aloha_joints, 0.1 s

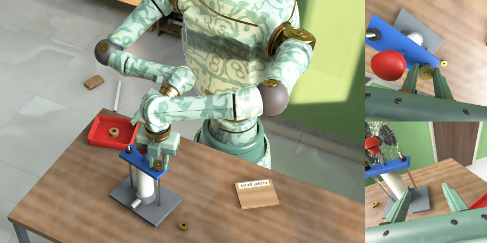R joints 66 20 -97 127 31 -131 -42, 463 -25 158, 95 6 -31, 7 -100 0, 64. L joints 111 25 -105 77 -107 99 -134, 571 147 206, 1 -1 -100, -44 90 -1, 29. Torso joints 304. Base. Camera 1299 878 1394, -53 -47 -70, -67 74 1
[1.945, 0.440, -1.835, 1.351, -1.871, 1.736, -2.346, 0.26, 1.160, 0.346, -1.692, 2.210, 0.537, -2.291, -0.729, 0.58, 0.304, 0.000, 0.000, 0.000]

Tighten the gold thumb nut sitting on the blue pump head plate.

[1.944, 0.442, -1.835, 1.355, -1.872, 1.735, -2.344, 0.35, 1.160, 0.346, -1.692, 2.210, 0.537, -2.292, -0.729, 0.58, 0.304, 0.000, 0.000, 0.000]
